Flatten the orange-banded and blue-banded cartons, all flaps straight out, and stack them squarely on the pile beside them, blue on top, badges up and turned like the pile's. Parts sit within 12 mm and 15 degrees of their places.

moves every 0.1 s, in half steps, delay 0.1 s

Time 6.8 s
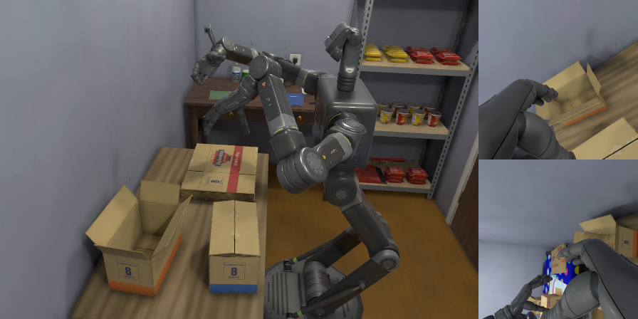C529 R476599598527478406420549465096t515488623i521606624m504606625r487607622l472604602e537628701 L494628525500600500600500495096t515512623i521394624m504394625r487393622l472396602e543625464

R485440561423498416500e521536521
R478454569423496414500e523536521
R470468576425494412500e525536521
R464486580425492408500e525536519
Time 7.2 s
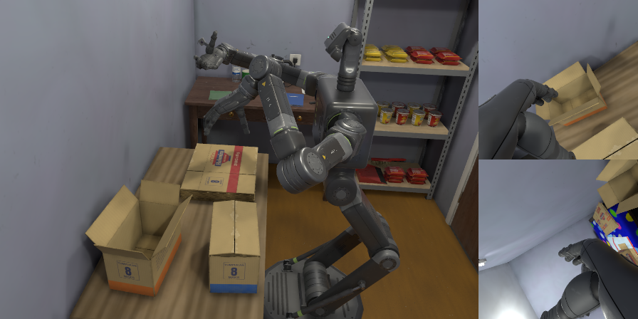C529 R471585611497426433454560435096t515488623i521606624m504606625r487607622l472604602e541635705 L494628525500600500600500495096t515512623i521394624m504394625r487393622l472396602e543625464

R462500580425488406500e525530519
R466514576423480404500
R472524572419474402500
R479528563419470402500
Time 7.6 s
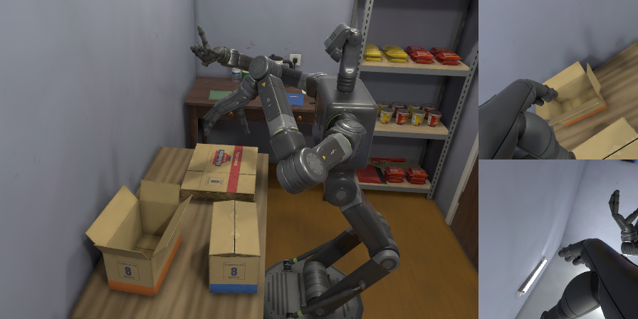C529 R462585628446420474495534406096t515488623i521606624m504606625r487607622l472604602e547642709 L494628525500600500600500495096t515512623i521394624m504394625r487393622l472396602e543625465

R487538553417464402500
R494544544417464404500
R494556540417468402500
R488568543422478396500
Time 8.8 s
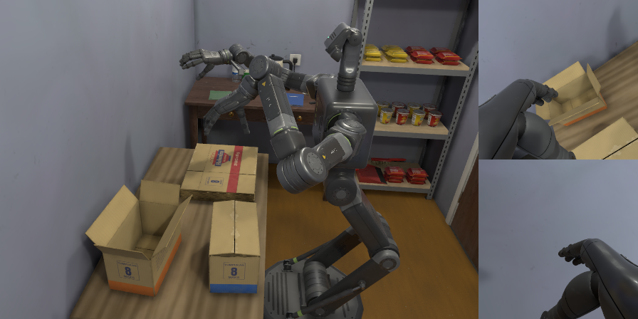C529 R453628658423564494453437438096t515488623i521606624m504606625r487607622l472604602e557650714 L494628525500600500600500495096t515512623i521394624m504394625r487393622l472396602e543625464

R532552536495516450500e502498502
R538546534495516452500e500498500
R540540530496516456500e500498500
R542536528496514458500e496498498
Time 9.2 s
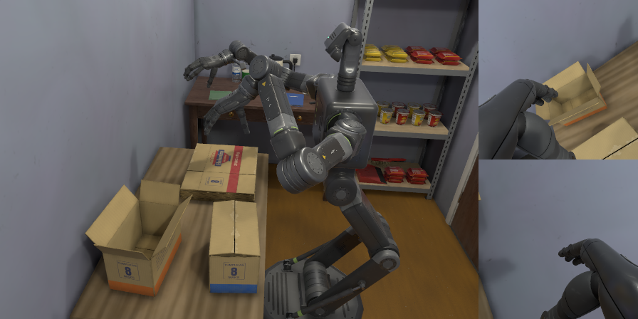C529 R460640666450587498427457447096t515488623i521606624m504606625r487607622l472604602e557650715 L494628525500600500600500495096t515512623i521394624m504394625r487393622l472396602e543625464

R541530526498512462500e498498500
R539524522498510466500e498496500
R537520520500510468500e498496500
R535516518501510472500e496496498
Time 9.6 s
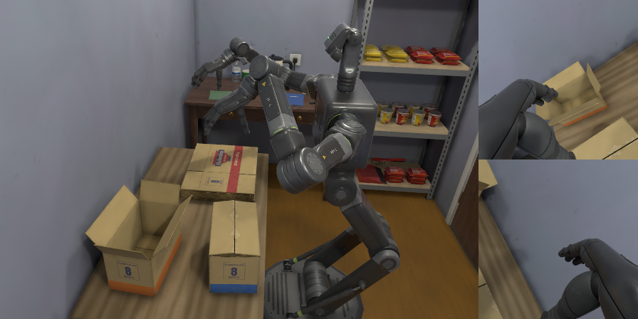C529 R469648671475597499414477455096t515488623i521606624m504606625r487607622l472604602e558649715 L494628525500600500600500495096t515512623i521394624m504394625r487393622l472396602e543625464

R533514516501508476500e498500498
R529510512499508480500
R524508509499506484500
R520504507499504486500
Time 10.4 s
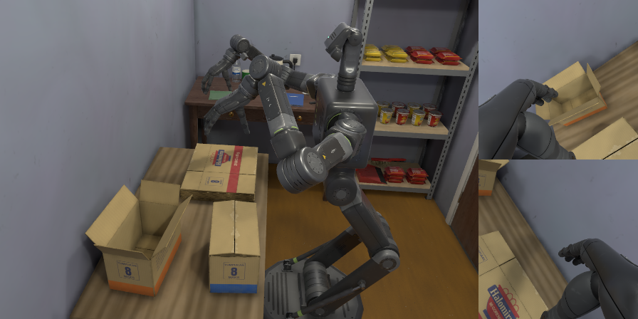C529 R479652676500600500407500462096t515488623i521606624m504606625r487607622l472604602e558648715 L494628526500600500600500495096t515512623i521394624m504394625r487393622l472396602e543625464

hold
R502498500
hold
R504496500
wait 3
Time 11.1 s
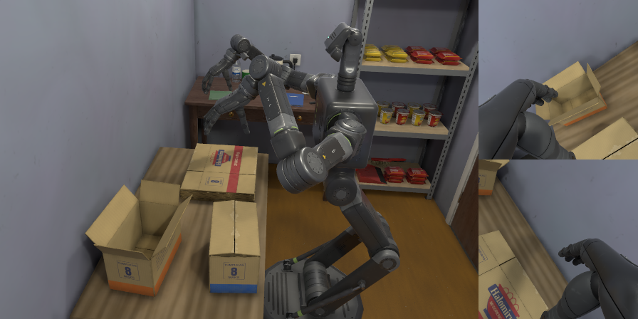C529 R480652676500600500407500462096t515488623i521606624m504606625r487607622l472604602e558648715 L494628525500600500600500495096t515512623i521394624m504394625r487393622l472396602e543625464

R502498498500502498500t500504501i500496501m500496500r500496500l500497502 L471528482500508500500t500496501i500504501m500504500r500505500l500503502
Rt500510501i500490501m500490500r500490500l500493504 L438556463500518500500t500490501i500510501m500510500r500510500l500507504
Rt500511501i500488501m500488500r500488500l500491505 L423576452500522500500t500489501i500512501m500512500r500512500l500509504
Rt500512500i500488500m500488500r500488500l501491504 L423578452500520502500t500488500i500512500m500512500r500512500l501509504
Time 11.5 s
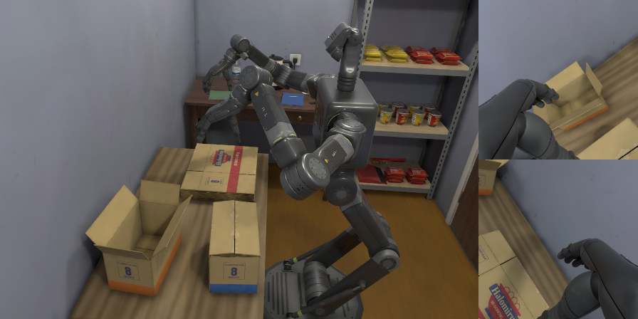C529 R480652676500600500407501463089t515495624i521598626m504600625r488600622l472600605e558648715 L487635521501600500599499487089t515505624i521402626m504400625r488400622l472400605e545629463

Rt500512500i500489500m500488500r500488500l501490504 L430584458500518502500t500488500i500511500m500512500r500512500l501508503
Rt500512500i500489500m500488500r500488500l501491502 L436588461500518502500t500488500i500511500m500512500r500512500l500509502
Rt500513500i500488500m500488500r500488500l500489501 L444594467500516502500t500487500i500512500m500512500r500512500l500512502
Rt500512500i500489500m500488500r500488500l500488500 L448598469500514502500t500488500i500511500m500512500r500512500l500513501
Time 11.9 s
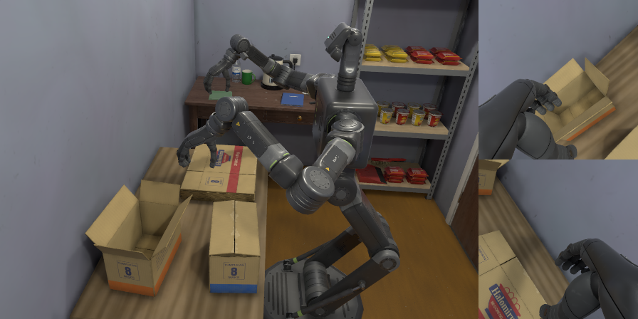C529 R480652676501600500407501463060t515509624i521584626m504585625r488585622l473587609e558648715 L472653513501600500596499474060t515491624i521416626m504415625r488415622l473412609e549636460

Rt500505500i500498500m500499500r500495500l499495500 L452604472500514502500t500490500i500504500m500502500r500505500l500506500
Rt501519497i500491499m500495499r500496500l500495500 L457604474500512502500t500501500i500501500m500501500l500500499
Rt500501500i500498500m500497500r500498500l500498500 L459606476500512500500t500499500i500502500m500503500r500502500l500502500e498526504
Rt500506499i500494499 L463598476500510500500t501490498i500508499m500505499
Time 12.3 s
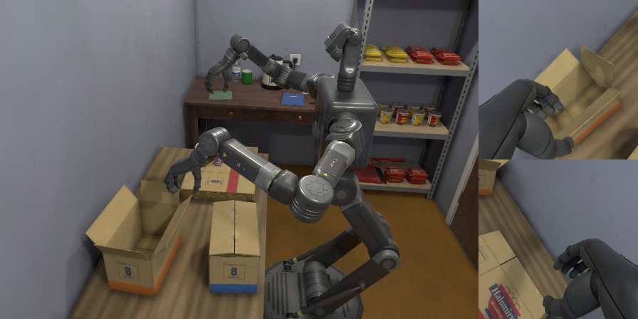C529 R480652676501600500407501463037t516524624i521574625m504578625r488577622l472578609e558648715 L463674507500600500594500465046t515483624i521423626m504421625r488423622l472420609e550643460

Rt499494501i500501500 L477562485500506502500t502473493i500516497m500508498
L492526494t500498500i500502500m500501500
R504498500 Lt499508502i500495501
hold
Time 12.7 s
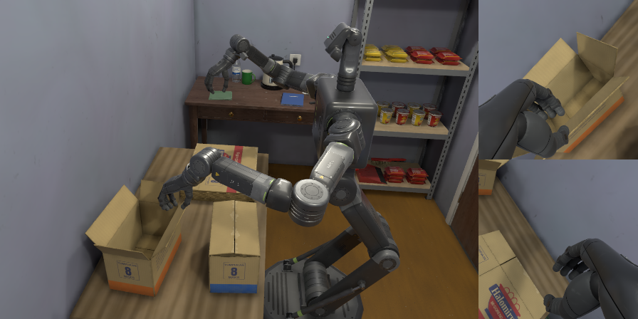C529 R480652676501600500407501463038t515521624i521574625m504574625r488575622l473577609e558648715 L458685505500600500592500461024t516469622i521432624m504427624r488425622l473423609e550647461

Rt500499500
hold
Lt500501500
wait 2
L504494502
hold
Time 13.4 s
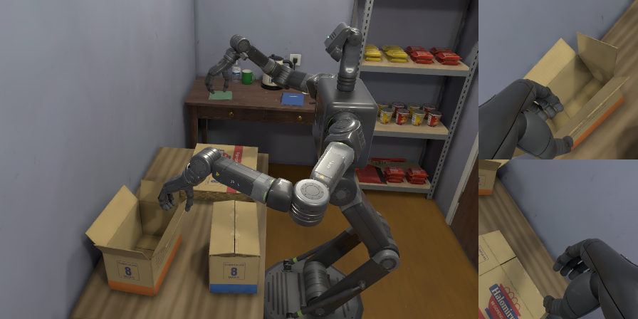C529 R480652676501600500407501463040t515519624i521574625m504574625r488575622l473577609e558648715 L458685505500600500592500461039t515480625i521426626m504426625r488425622l473423609e550647461

hold
hold
L500540502
L498580502
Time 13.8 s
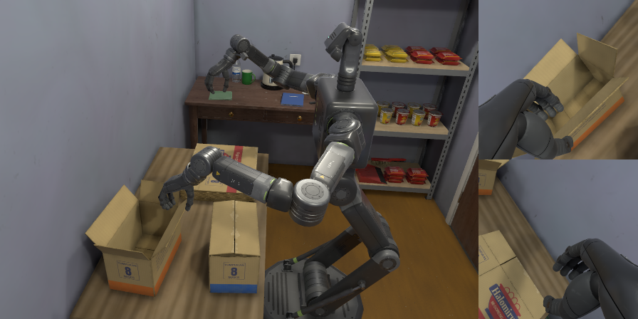C529 R480652676501600500407501463040t515519624i521574625m504574625r488575622l473577609e558648715 L458685505500600500592500461039t515480625i521426626m504426625r488425622l473423609e550647461

L494592504
L486562503
L472516507
L460478508
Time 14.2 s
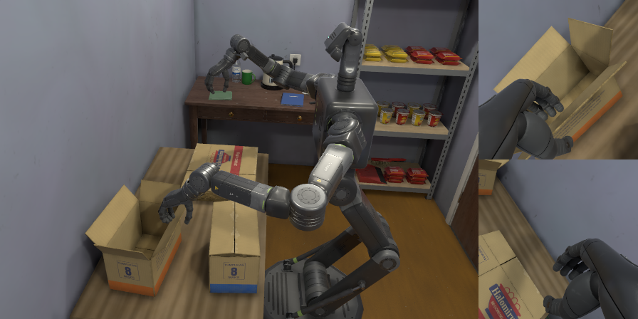C529 R480652676501600500407501463040t515519624i521574625m504574625r488575622l473577609e558648715 L457700505500600500592500461039t515480625i521426626m504426625r488425622l473423609e549652462

L447470511
L443484511
L454496508
L470498506
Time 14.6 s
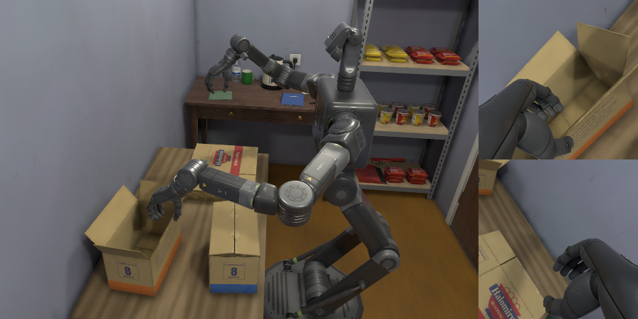C529 R480652676500600500407501463040t515519624i521574625m504574625r488575622l473577609e558648715 L447697507500600500592500461040t515481625i521426626m504426625r488425622l473423609e540653468

Le488494507
hold
hold
L502498500
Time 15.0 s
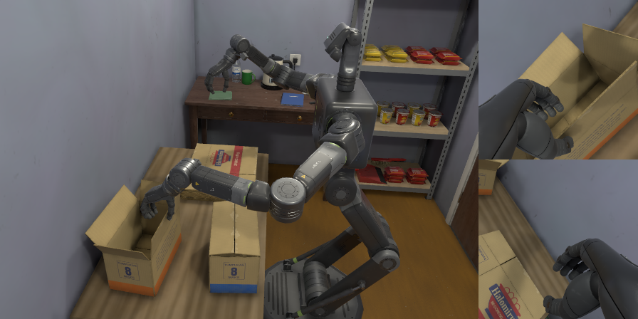C529 R480652676501600500407501463040t515519624i521574625m504574625r488575622l473577609e558648715 L443697508500600500592500461040t515481625i521426626m504426625r488425622l473423609e537652470

hold
L500498500500502500500
L502500500t500496500i500503500m500503500r500503500l500502500
L506512500t500494500i500506500m500505500r500505500l500504500
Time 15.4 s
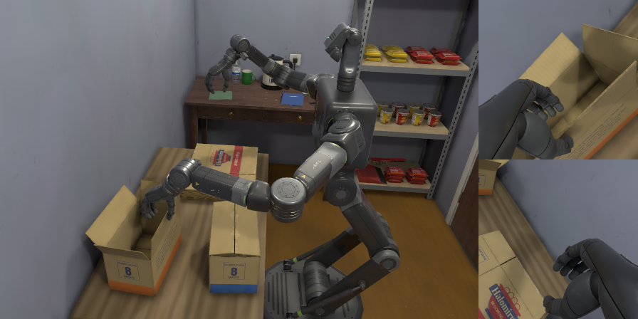C529 R480652676501600500407501463040t515519624i521574625m504574625r488575622l473577609e558648715 L442697508500600500592500461040t515481625i521426626m504426625r488425622l473423609e537652470

L512526497r500505500
L514534497t500495500i500506500m500505500r500505500l500504500
L514534497t500495500i500506500m500505500r500505500l500504500
L512528497t500495500i500506500m500505500r500505500l500504500
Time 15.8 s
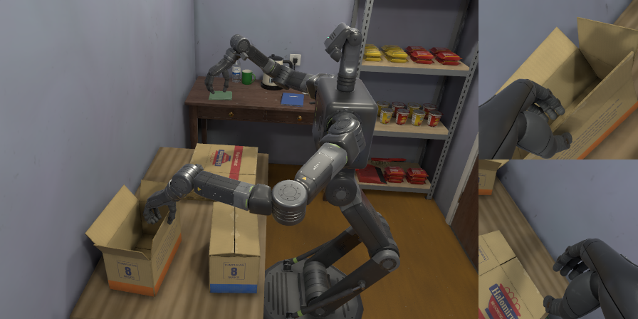C529 R480652676501600500407501463040t515519624i521574625m504574625r488575622l473577609e558648715 L444703508500600500592500461027t515475625i521433626m504432625r488431622l472428609e538654470

L508520498t500495500i500506500m500505500r500505500l500505500
L506510500t500495500i500506500m500505500r500505500l500505500
Lt500495500i500506500m500505500r500505500l500506500
Lt500495500i500506500m500505500r500505500l500506500
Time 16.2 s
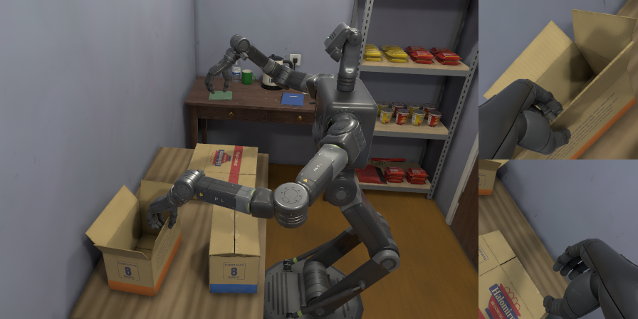C529 R480652676501600500407501463040t515519624i521574625m504574625r488575622l473577609e558648715 L446707507500600500592500461014t515469625i521440626m504438625r488438622l472434610e540656469

Lt500495500i500506500m500505500r500505500l500506500
Lt500494500i500506500m500505500r500505500l500506500
Lt500500499i500505500m500505500r500505500l500506500
Li500502499m500505500r500505500l500506500
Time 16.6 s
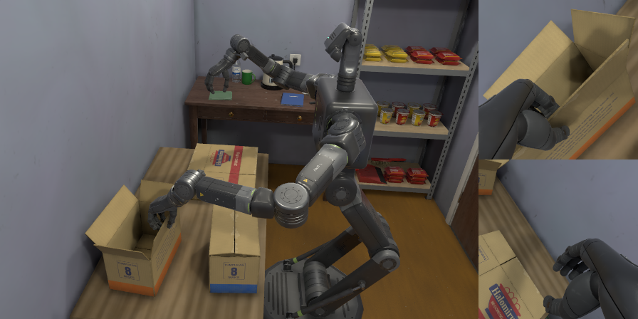C529 R480652676501600500407501463040t515519624i521574625m504574625r488575622l473577609e558648715 L446707507500600500592500461004t515464625i521446626m504444625r488444622l472441610e540656469

Lt500497499i500504499m500501500r500506500l500506500
Lt501479493i499510496m500503498r500507500l501507500
Lt504462483i498517492m500506495
Lt506455474i497524487m501510494
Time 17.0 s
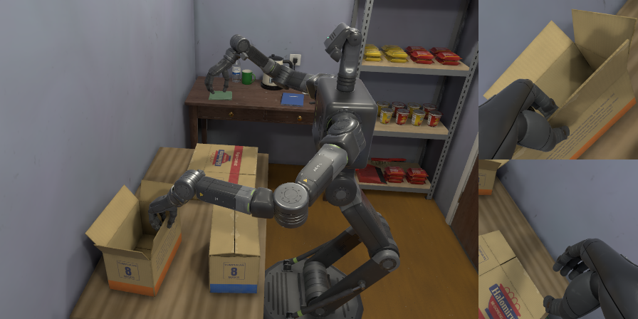C529 R480652676501600500407501463040t515519624i521574625m504574625r488575622l473577609e558648715 L445707507500600500592500461000t515463624i521448626m504448624r487451622l472449610e540656469

Lt505460476i497528485
Lt505462477i495529484r502508496
hold
L502496500t504463478
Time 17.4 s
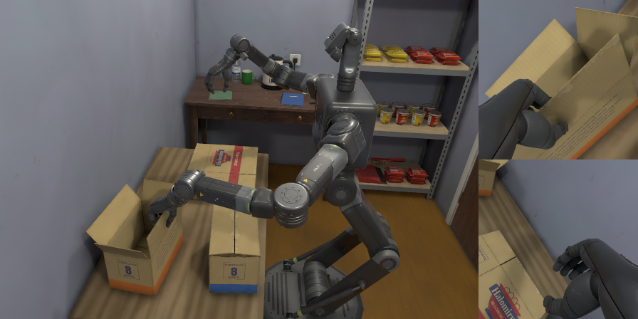C529 R480652676501600500407501463040t515519624i521574625m504574625r488575622l473577609e558648715 L446707507500600500592500461000t516459623i522447626m505449624r488452622l473451610e540656469

L502472500
L502438500
L500410500
L502400500
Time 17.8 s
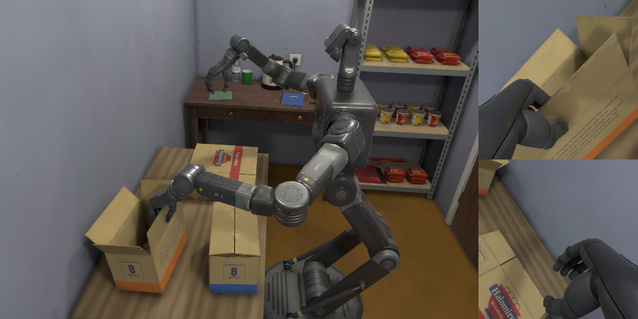C529 R480652676501600500407501463040t515519624i521574625m504574625r488575622l473577609e558648715 L445699507500600500592500461000t517459623i522447626m505449623r488453622l473451610e540654469

L502396500
L502388500e488456501
L504386506
L507384510500504500500
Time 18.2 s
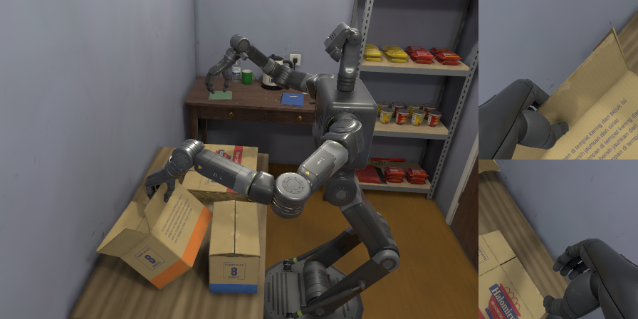C529 R480652676501600500407501463040t515519624i521574625m504574625r488575622l473577609e558648715 L445678508500600500592500461000t517459623i522447626m505449623r488453622l473451610e538647468

L516396533500514500500
L527412561500526500500
L539438584500534500500
L543458594500538500500
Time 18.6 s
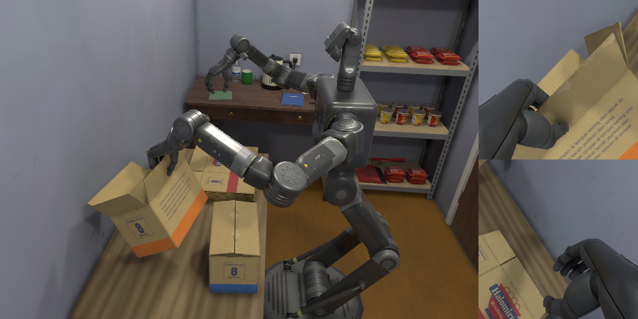C529 R480652676501600500407501463040t515519624i521574625m504574625r488575622l473577609e558648715 L449659516500600500586500450000t517459623i522447626m505449623r488453622l473451610e534640471

L545470598500540500500
L545472598500542500500e473488525
L545474598500542500500
L547474598500540500500
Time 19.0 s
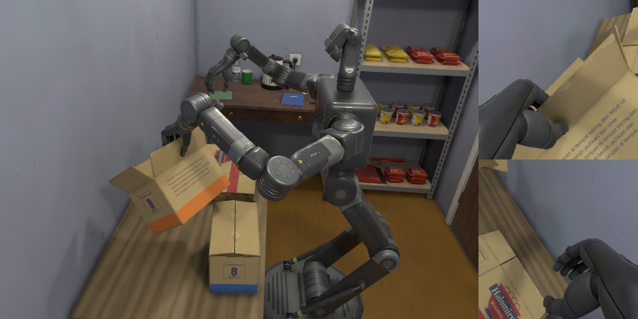C529 R480652676501600500407501463040t515519624i521574625m504574625r488575622l473577609e558648715 L458653536500600500569500427000t517459623i522447626m505449623r488453622l473451610e530638475

L545474598500540498500
L545472598500540500500
L545474598502540500500
L545476596502540500500
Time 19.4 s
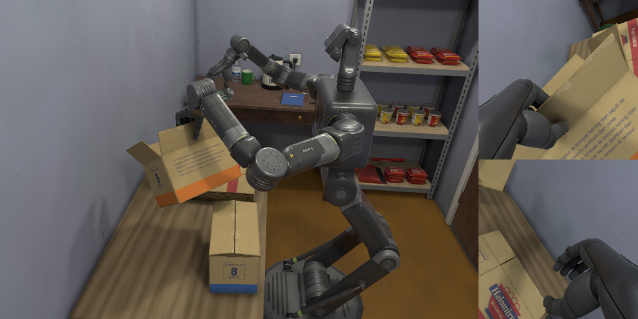C529 R480652676501600500407501463040t515519624i521574625m504574625r488575622l473577609e558648715 L467648556499600499546500411000t517459623i522447626m505449623r488453622l473451610e523636483

L545476596500540500500e465484558
L545474596500540500500
L545472596500540500500t503463479i496530484r501507496
L545474594502540498500
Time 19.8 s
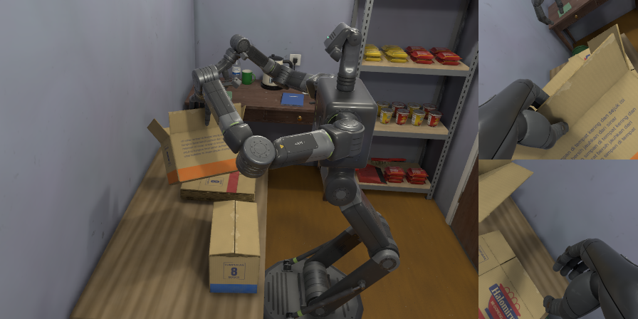C529 R480652676501600500407501463040t515519624i521574625m504574625r488575622l473577609e558648715 L475644576500600499519499402000t517459623i522447626m505449623r488453622l473451610e516634495

L541476584502536500500
L534482568500530500500
L522486543500518500500
L511492517502508500500
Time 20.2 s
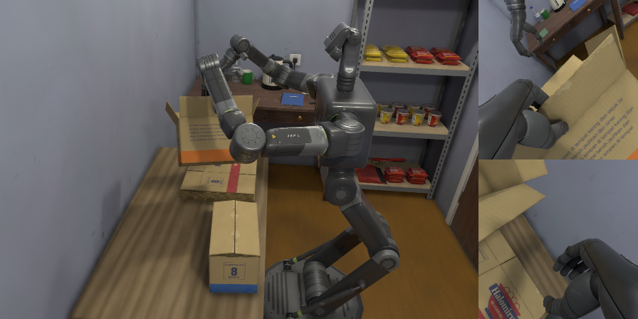C529 R480652676501600500407501463040t515519624i521574625m504574625r488575622l473577609e558648715 L483640593500600499495499400000t517459623i521446627m505449623r488454621l473451610e510631509

hold
hold
hold
hold
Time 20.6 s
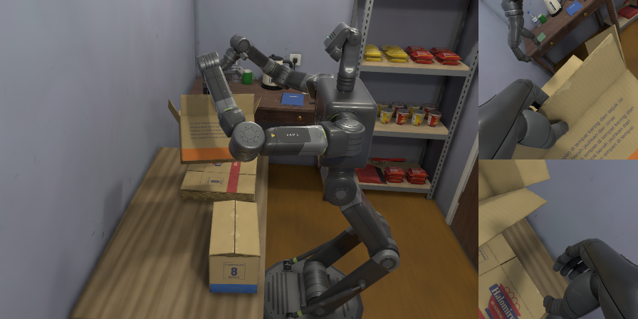C529 R480652676501600500407501463040t515519624i521574625m504574625r488575622l473577609e558648715 L483639594500600500493500400000t517459623i521446627m505449623r488454621l473451610e509631512

hold
L504498498
L504498496t502464479
hold
